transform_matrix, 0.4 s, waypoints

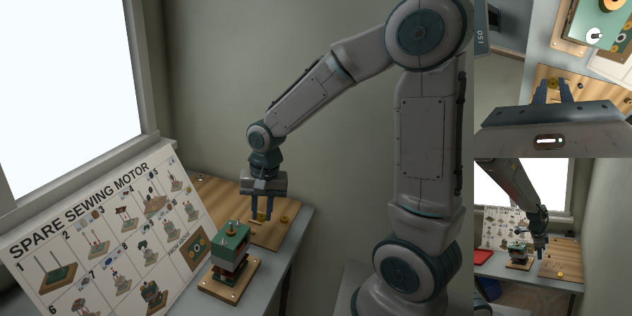R 389 -97 107, 0 0 -100, 94 35 0, 23. Base. Camera 173 511 626, 37 -79 -48, -90 -43 1
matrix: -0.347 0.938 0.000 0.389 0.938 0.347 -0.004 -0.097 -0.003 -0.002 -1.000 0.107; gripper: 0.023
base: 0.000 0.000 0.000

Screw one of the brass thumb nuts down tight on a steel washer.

matrix: -0.799 0.601 -0.002 0.403 0.601 0.799 0.001 -0.040 0.003 0.000 -1.000 0.179; gripper: 0.000
